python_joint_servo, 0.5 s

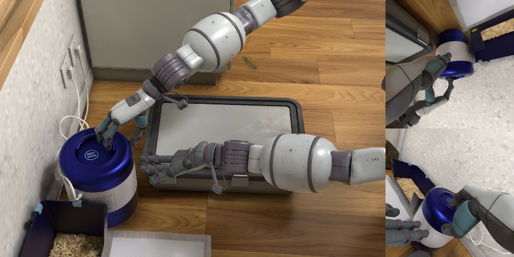R joints 53 46 -10 84 22 -34 31, 849 -584 248, 28 -7 -96, 93 -24 29, 54, tips 25 24 153, 30 97 155, 6 100 154. L joints 91 -11 -84 48 -92 -9 -19, 845 -467 303, 67 -64 38, 3 53 85, 34, tips 72 -128 91, 38 -175 122, 6 -189 126. Torso joints 26. Camera 1369 352 1396, -45 -53 -72, -76 65 -1
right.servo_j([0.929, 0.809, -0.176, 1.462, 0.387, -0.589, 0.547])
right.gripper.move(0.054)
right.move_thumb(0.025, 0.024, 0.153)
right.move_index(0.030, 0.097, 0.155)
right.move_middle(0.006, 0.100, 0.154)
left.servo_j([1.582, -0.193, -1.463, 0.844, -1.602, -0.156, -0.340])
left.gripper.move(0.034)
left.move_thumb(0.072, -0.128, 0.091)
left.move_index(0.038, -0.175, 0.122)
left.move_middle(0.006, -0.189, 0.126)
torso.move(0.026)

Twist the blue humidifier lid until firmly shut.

right.servo_j([0.931, 0.811, -0.176, 1.463, 0.387, -0.594, 0.546])
right.gripper.move(0.039)
right.move_thumb(0.026, 0.064, 0.140)
right.move_index(0.030, 0.062, 0.146)
right.move_middle(0.006, 0.080, 0.151)
left.servo_j([1.584, -0.154, -1.484, 0.914, -1.359, -0.163, -0.572])
left.move_index(0.038, -0.176, 0.120)
left.move_middle(0.006, -0.190, 0.126)
